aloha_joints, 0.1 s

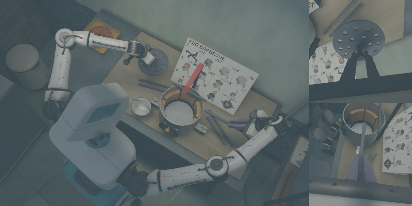R joints 111 43 -118 33 -37 106 -104, 544 -374 316, -8 56 -82, 99 15 1, 12. L joints 114 36 -112 96 83 -62 55, 608 157 248, 50 -6 -86, 15 99 2, 23. Torso joints 389. Base. Camera -79 -371 1683, 31 23 -92, 65 -76 3
[1.984, 0.622, -1.947, 1.682, 1.445, -1.089, 0.961, 0.18, 1.944, 0.745, -2.060, 0.583, -0.643, 1.857, -1.820, 0.09, 0.389, 0.000, 0.000, 0.000]

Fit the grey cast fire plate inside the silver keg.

[2.041, 0.573, -1.894, 1.710, 1.516, -1.124, 0.904, 0.00, 1.949, 0.750, -2.059, 0.590, -0.643, 1.856, -1.817, 0.00, 0.389, 0.000, 0.000, 0.000]
